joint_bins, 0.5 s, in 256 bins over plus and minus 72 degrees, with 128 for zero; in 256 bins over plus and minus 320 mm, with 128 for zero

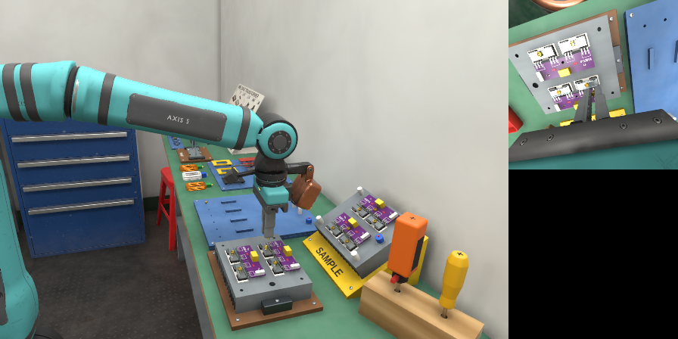R joints 46 -5 109 1 76 -1, 441 -384 84, 1 1 -100, 71 71 1, 8. Base. Camera -185 -689 497, 82 45 -36, 49 -87 3

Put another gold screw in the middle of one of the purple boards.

132 130 128 128 126 122 0 128 128 128
